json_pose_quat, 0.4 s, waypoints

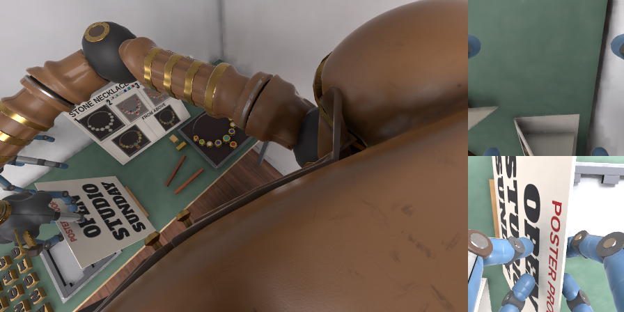R 433 361 220, 0 0 -100, 59 81 0, 47, tips 0 -34 179, 32 0 179, 0 33 179, -33 0 178. L 737 418 167, 2 -20 -98, 68 72 -13, 190, tips 0 105 179, 105 0 179, 0 -105 179, -105 0 179. Base. Camera 84 -31 809, 31 -25 -92, -61 -79 1
{"right": {"position": [0.433, 0.361, 0.220], "rotation": [0.000, -0.308, -0.951, -0.002], "gripper": 0.047, "thumb": [0.000, -0.034, 0.179], "index": [0.032, 0.000, 0.179], "middle": [0.000, 0.033, 0.179], "ring": [-0.033, 0.000, 0.178]}, "left": {"position": [0.737, 0.418, 0.167], "rotation": [0.048, 0.364, 0.926, -0.092], "gripper": 0.190, "thumb": [0.000, 0.105, 0.179], "index": [0.105, 0.000, 0.179], "middle": [0.000, -0.105, 0.179], "ring": [-0.105, 0.000, 0.179]}, "base": [0.000, 0.000, 0.000]}

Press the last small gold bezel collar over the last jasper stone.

{"right": {"gripper": 0.031, "thumb": [0.000, -0.026, 0.179], "index": [0.025, 0.000, 0.179], "middle": [0.000, 0.024, 0.179], "ring": [-0.026, 0.000, 0.179]}, "left": {"rotation": [0.047, 0.364, 0.926, -0.091]}}
